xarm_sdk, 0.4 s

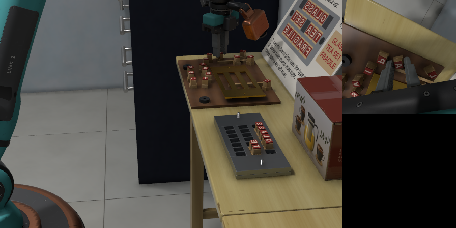R 640 491 38, 0 0 -100, 68 73 0, 21. Camera 613 -1014 606, -7 88 -46, 100 7 -2
arm.set_servo_cartesian([640.2, 490.5, 38.2, -179.8, 0.0, 137.2])
arm.set_gripper_position(162)

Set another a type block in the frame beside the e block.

arm.set_servo_cartesian([640.3, 490.6, 34.7, -179.7, 0.0, 136.7])
arm.set_gripper_position(0)
